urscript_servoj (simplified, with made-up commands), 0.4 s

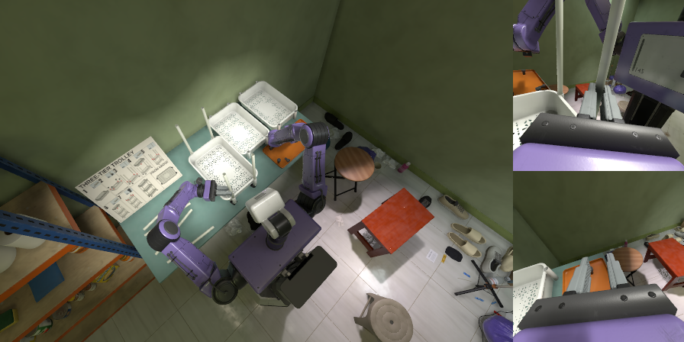R joints 151 24 -12 115 -67 -95 -5, 388 -574 181, -19 -92 -34, -98 20 0, 31. L joints 119 11 31 90 79 -110 81, 382 -28 206, -70 -72 2, -72 70 -1, 13. Torso joints 665. Base. Camera -21 129 1259, 34 -28 -90, -67 -74 -2
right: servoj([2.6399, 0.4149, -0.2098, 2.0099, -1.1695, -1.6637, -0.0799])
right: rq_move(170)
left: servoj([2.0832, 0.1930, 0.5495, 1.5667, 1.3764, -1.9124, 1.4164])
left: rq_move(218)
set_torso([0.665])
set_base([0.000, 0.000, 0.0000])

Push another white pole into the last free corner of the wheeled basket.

right: servoj([2.6411, 0.4149, -0.2100, 2.0096, -1.1690, -1.6640, -0.0814])
left: servoj([2.1268, 0.2033, 0.5560, 1.5840, 1.3661, -1.9013, 1.4459])
left: rq_move(255)
set_base([0.000, 0.000, -0.0003])
